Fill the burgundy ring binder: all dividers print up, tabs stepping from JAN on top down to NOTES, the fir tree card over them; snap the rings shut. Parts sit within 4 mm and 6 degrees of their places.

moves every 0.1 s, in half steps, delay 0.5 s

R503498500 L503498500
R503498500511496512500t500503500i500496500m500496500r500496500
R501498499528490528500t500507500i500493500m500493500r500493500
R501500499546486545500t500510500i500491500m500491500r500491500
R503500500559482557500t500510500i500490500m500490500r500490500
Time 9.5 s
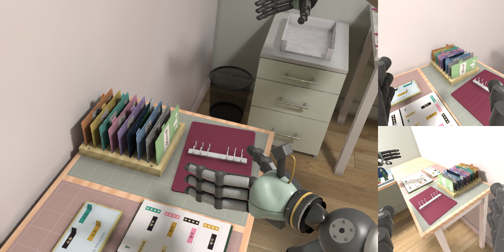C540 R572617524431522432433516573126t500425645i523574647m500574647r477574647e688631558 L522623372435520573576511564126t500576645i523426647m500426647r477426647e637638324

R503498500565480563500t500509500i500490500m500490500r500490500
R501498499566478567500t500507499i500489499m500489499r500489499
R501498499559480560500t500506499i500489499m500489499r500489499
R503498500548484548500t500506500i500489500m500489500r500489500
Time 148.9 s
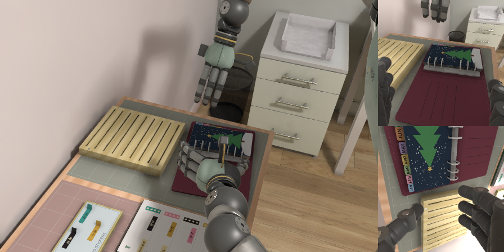C540 R520656470477588459490456411047t500467645i523532647m500532647r477532646e601574534 L522662417498538593599510498126t500575645i523426647m500426647r477426647e564643287

done
